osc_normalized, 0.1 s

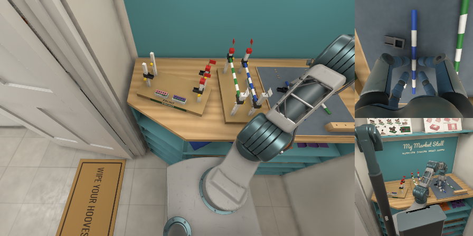R 468 -478 40, 0 0 -100, -74 -67 0, 38, tips 0 -28 157, 28 0 157, 0 29 157, -30 0 157. Base. Camera 7 159 673, 50 -3 -87, -5 -100 0

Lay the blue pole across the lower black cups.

[0.005, 0.000, -0.026, 0.000, 0.000, 0.000, 0.59, 0.000, 0.026, 0.001, -0.032, 0.000, 0.001, 0.000, -0.022, 0.000, 0.008, 0.000, -0.003, 0.000, 0.000, 0.000]
